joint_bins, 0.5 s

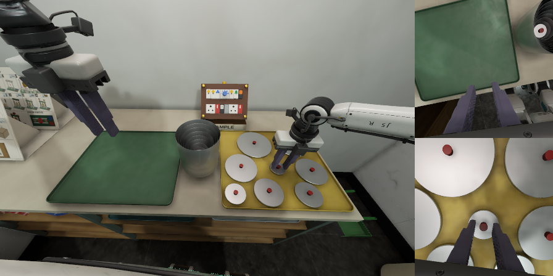R joints 98 46 -113 97 -87 72 -131, 481 -249 34, 0 0 -100, 0 -100 0, 32. L joints 130 62 -105 112 114 -101 51, 380 290 268, 0 0 -100, 0 -100 0, 32. Torso joints 355. Base. Head 6 46. Camera 150 8 505, 69 7 -72, 10 -100 0

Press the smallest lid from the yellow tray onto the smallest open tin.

125 127 127 126 126 125 128 0 128 128 128 128 128 128 128 63 128 128 128 128 128 128
